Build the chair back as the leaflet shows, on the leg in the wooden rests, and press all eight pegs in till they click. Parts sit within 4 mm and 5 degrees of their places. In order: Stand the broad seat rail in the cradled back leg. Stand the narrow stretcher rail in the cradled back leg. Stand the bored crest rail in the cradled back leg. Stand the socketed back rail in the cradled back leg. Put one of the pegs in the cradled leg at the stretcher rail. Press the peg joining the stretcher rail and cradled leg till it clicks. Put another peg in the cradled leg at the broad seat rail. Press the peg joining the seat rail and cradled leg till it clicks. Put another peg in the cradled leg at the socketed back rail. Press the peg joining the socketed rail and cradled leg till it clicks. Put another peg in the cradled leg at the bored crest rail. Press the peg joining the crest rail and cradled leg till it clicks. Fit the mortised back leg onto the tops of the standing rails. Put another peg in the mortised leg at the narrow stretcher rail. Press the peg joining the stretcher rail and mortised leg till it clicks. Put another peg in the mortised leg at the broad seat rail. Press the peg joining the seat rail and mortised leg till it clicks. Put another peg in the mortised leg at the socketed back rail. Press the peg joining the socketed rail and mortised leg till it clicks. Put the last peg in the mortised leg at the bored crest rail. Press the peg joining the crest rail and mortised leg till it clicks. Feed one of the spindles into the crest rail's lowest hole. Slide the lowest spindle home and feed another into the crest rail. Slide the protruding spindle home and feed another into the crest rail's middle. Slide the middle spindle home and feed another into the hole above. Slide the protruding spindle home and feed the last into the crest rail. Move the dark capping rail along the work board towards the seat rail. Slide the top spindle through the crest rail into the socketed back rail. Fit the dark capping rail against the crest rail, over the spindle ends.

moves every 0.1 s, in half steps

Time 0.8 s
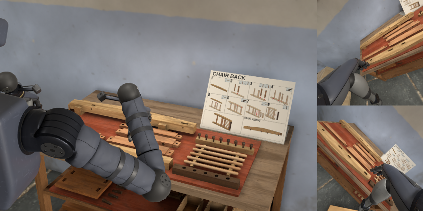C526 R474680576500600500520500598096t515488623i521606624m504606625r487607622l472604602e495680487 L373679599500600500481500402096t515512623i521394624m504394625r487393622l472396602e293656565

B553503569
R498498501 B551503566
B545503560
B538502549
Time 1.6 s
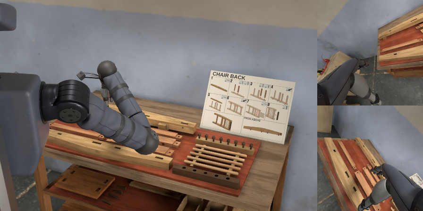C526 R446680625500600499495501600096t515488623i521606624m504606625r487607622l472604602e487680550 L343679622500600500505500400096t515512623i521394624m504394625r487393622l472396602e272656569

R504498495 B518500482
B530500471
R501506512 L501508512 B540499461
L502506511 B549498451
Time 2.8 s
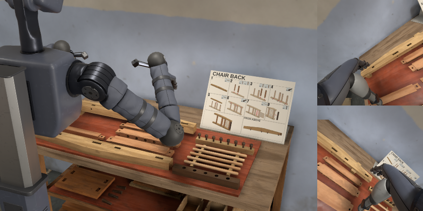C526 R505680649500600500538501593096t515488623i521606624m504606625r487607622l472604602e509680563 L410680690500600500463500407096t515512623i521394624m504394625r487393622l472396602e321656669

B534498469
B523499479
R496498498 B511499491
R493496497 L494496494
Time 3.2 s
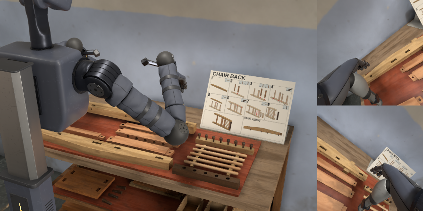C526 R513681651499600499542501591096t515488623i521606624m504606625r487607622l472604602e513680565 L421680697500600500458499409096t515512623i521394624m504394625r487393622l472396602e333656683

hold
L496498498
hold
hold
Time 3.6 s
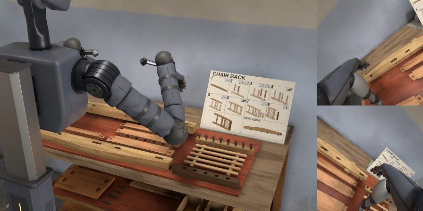C526 R512680651500600500542500591096t515488623i521606624m504606625r487607622l472604602e513680565 L420679696500600500458500409096t515512623i521394624m504394625r487393622l472396602e332656683

hold
hold
B500500500
R500506500e500506500 L500506500e500506500
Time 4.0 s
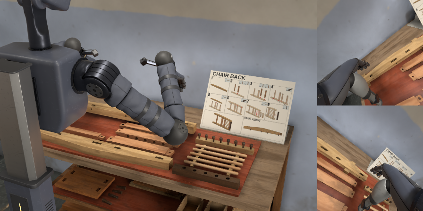C526 R512680651500600500542500591096t515488623i521606624m504606625r487607622l472604602e513680565 L419679696500600500458500409096t515512623i521394624m504394625r487393622l472396602e332656683

R501522502e500522500 L501522502e500522500
R500538500e500536500 L500538500e500536500
R500546500e499544498 L500546500e499544498
R500546500e498544497 L500546500e499544498
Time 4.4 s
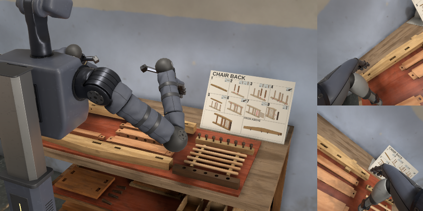C526 R512689651500600500542500591096t515488623i521606624m504606625r487607622l472604602e513687565 L420688696500600500458500409096t515512623i521394624m504394625r487393622l472396602e332663683

R500538500e500540500 L500538500e500540500
R499524498e503530505 L500524500e501530502
hold
R500500500
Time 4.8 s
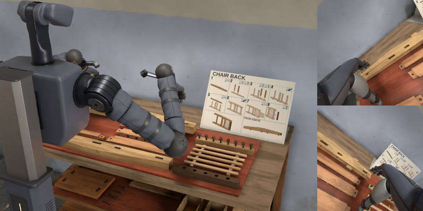C526 R512693651500600500542500591096t515488623i521606624m504606625r487607622l472604602e513693565 L420692697500600500458500409096t515512623i521394624m504394625r487393622l472396602e332669683

hold
L499502498
hold
hold
Li501500500r500505501
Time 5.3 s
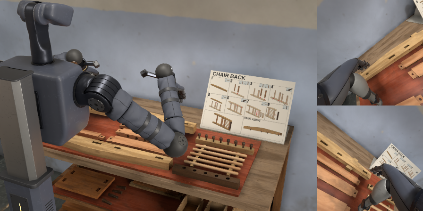C526 R512693651500600500542500591096t515488623i521606624m504606625r487607622l472604602e513693565 L420693696500600500458500409096t515512623i521394624m504394625r487393622l472396602e332669683

Lm501500500r500528499l501515506
Li502500500m502500500r501560478l505546502
Lr502560452l507564478
Lr504536447l506549454
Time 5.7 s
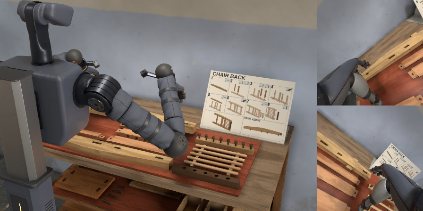C526 R512693651500600500542500591096t515488623i521606624m504606625r487607622l472604602e513693565 L420693696500600500458500409096t515512623i523394624m506394625r490458589l477453595e332669683

Ll503521458
Li501500500l500500478
Ll500499493
L504502495t500494501i500510501m500507500r500500499l501499496
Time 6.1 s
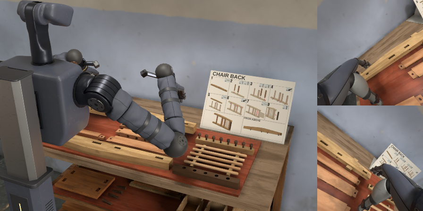C526 R512693651500600500542500591096t515488623i521606624m504606625r487607622l472604602e513693565 L420693696500600500458500409096t515512623i524395624m506394625r490460567l478461562e332669683

L518510483t500488501i500515501m500512500
L532520469502500499500t500488501i500514501m500512500
L547528455t500489500i500504500m500511500
L559532444503500498500t500495500i500503500m500505500
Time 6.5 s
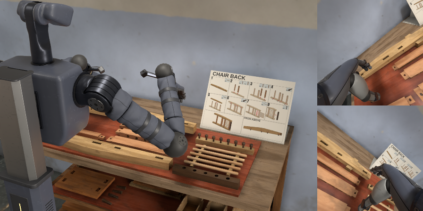C526 R512693651500600500542500591096t515488623i521606624m504606625r487607622l472604602e513693565 L428697688501600501458501409074t515498624i524409626m506408625r490460566l479461559e339673683

L563538439504500499500i500500499m500501500
L564538438504500499500t500489501i500506500m500504500r500500498l500500499e576526488
L566538437503500498500t500497500i500501500m500501500r499500500l500501500e575524484
L566538437503500498500t499500500m500502500e575526479
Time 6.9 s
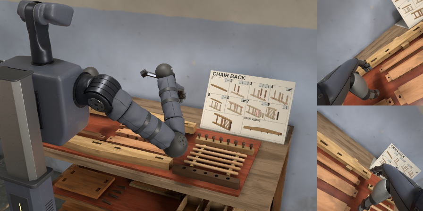C526 R512693651500600500542500591096t515488623i521606624m504606625r487607622l472604602e513693565 L442706675502600504458504409064t515491625i524413625m506411625r490460566l479461559e356679680

L565538435t500504499r500500501l500500501e575526472
L566538437503500498500t500503500e573524469
L564538438e572522464
L564540438503500498500e570520461
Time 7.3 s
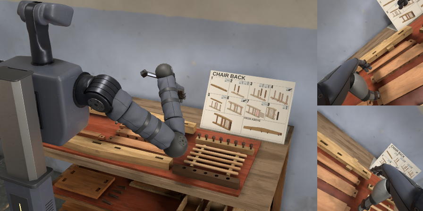C526 R512693651500600500542500591096t515488623i521606624m504606625r487607622l472604602e513693565 L457714661503600506459507409069t515495625i524412625m506411625r490460566l479461560e372684673

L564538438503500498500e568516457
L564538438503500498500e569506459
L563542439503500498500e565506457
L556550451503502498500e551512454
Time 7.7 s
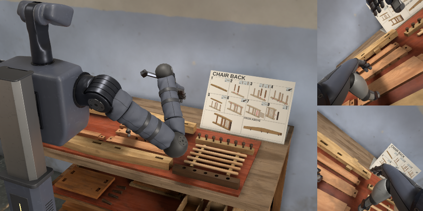C526 R512693651500600500542500591096t515488623i521606624m504606625r487607622l472604602e513693566 L471724648504600509459510409069t515496625i524412625m506411625r490460566l479461560e388687663

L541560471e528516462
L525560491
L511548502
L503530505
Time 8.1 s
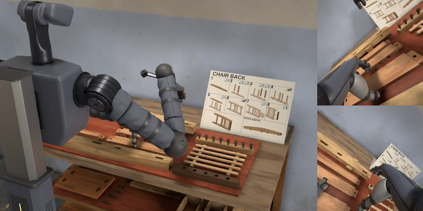C526 R512693651500600500542500591096t515488623i521606624m504606625r487607622l472604602e513693565 L476735646504599509458510410069t515496625i524412625m506411625r490460566l479461560e392690657

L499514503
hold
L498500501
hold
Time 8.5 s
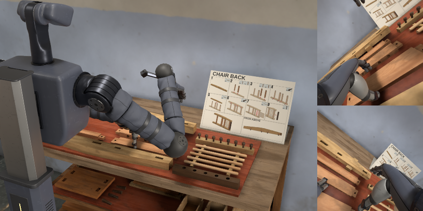C526 R512693651500600500542500591096t515488623i521606624m504606625r487607622l472604602e513693565 L476736646504599509458510410069t515496625i524412625m506411625r490460566l479461560e391691656

hold
hold
L508498494500498500500
L517498489
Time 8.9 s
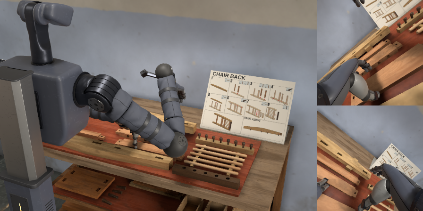C526 R512693651500600500542500591096t515488623i521606624m504606625r487607622l472604602e513693565 L477736645504599509459510409069t515496625i524412625m506411625r490460566l479461560e392690656

L518498488
L513500491
L507500496
hold
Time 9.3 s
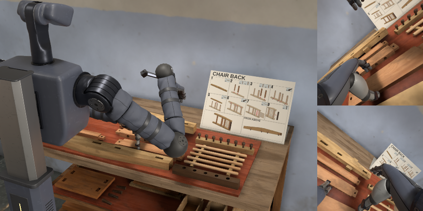C526 R512693651500600500542500591096t515488623i521606624m504606625r487607622l472604602e513693565 L479736644504599509459510409069t515496625i524412625m506411625r490460566l479461560e395690653

hold
hold
L505500497495500496500
L510500493488498493500
L516500492481498493500
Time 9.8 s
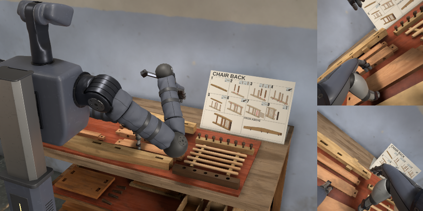C526 R512693651500600500542500591096t515488623i521606624m504606625r487607622l472604602e513693565 L481736643507600505460507409069t515496625i524412625m506411625r490460566l479461560e394691653

L521500491476500492500
L522498490476500489500e498500504
L519498489479498490500e499492510
L514500493483500492500e501490512
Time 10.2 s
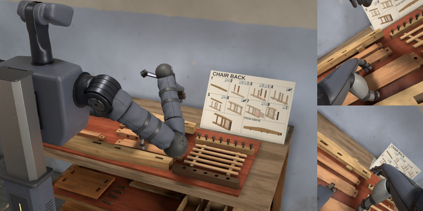C526 R512693651500600500542500591096t515488623i521606624m504606625r487607622l472604602e513693565 L485736640513598488460494408069t515496625i524412625m506411625r490460566l479461560e394691654

L508500497489500495500e499490510
L504500499493500497500e499494506
L502500499497500499500
hold
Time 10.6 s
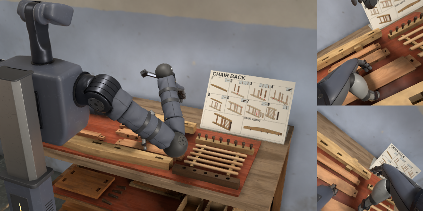C526 R512693651500600500542500591096t515488623i521606624m504606625r487607622l472604602e513693565 L487736639515597482460489409069t515496625i524412625m506411625r490460566l479461560e394689655

hold
hold
L500512500
L500526500
L499530498
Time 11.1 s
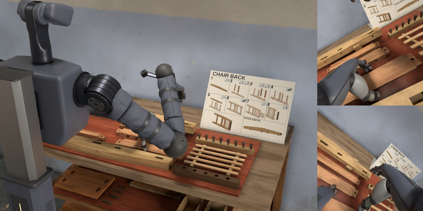C526 R512693651500600500542500591096t515488623i521606624m504606625r487607622l472604602e513693565 L487739639515597482460490409069t515496625i524412625m506411625r490460566l479461560e394690654

L497526499
L498514501
hold
Lm500499501
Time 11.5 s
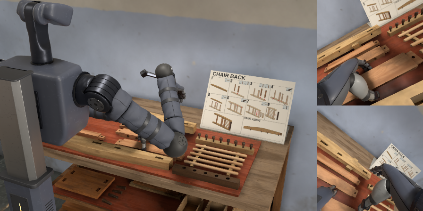C526 R512693651500600500542500591096t515488623i521606624m504606625r487607622l472604602e513693565 L487742639515597483460490409069t515496625i524412625m506412625r490460566l479461560e393691653

Lt500497500i500504500m500504501
Lt500489500i500512500m500512501
L499506498t500489500i500512500
Lt500489500i500511500m500512500
L498506497t500501500i500501500m500503500
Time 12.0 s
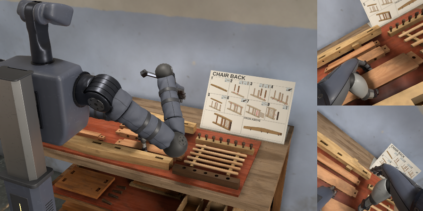C526 R512693651500600500542500591096t515488623i521606624m504606625r487607622l472604602e513693565 L487742639516597483460491409053t515488625i524421626m507419626r490460566l479461560e393691653

Lt501485498i499509499m500504498r500500498l500500499
Lt503468493i498517497m499512497r500500497l501500497
R500500500 Lt504456487i498523495m499518495
Lt504458487i498524494m499518495r500500497
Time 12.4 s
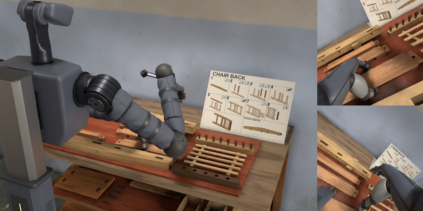C526 R512693651500600500542500591096t515488623i521606624m504606625r487607622l472604602e513693565 L487742639515597483460490409050t515486624i524421626m506420625r490460564l479461557e393691653

Lt504457485i498528493m499521494r500500497l501500497
hold
Lr500500497
Lt504458487i498526494m499520495r500500497l500500498
L499500498t504461488i498525494m499518495l500500498
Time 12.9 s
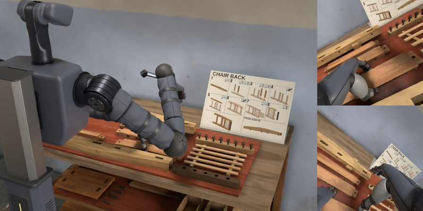C526 R512693651500600500542500591096t515488623i521606624m504606625r487607622l472604602e513693565 L487742639516597483460490409050t515486624i524421625m506420625r491460560l479461554e393691653

L499484498t503463490i498524495m499517496r500499497l500500498
L500466500t503465490i498522495m499516496l500499498
L505446511t503467492i498521496m500515497e509478518
L506436520500502500500t503468492r499499499e514458532
